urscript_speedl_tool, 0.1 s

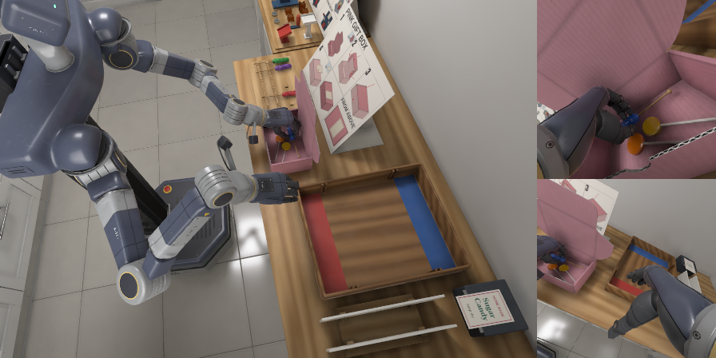R -36 745 363, -5 97 26, 98 0 18, 96, tips 15 -12 123, 21 106 124, 4 106 125, -13 107 122, -28 104 102. L 31 924 665, 34 94 6, -92 35 -17, 14, tips 15 -30 124, 24 -60 125, 6 -59 125, -10 -43 56, -22 -42 51. Base. Camera 1798, -5 88 47, 100 5 0

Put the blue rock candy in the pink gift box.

speedl(in_tool([0.000, 0.000, 0.000, 0.00, 0.00, 0.00]), a=5) # right
rq_move(0) # right
set_thumb([0.000, 0.000, 0.000]) # right
set_index([0.000, 0.000, 0.000]) # right
set_middle([0.000, 0.000, 0.000]) # right
set_ring([0.000, 0.000, 0.000]) # right
set_little([0.000, 0.000, 0.000]) # right
speedl(in_tool([0.000, 0.000, 0.000, 0.00, 0.00, 0.00]), a=5) # left
rq_move(255) # left
set_thumb([-0.007, 0.058, 0.019]) # left
set_index([0.007, -0.026, 0.013]) # left
set_middle([-0.003, -0.022, 0.009]) # left
set_ring([0.000, 0.000, 0.000]) # left
set_little([0.000, 0.000, 0.000]) # left
set_base([0.000, 0.000, 0.00])
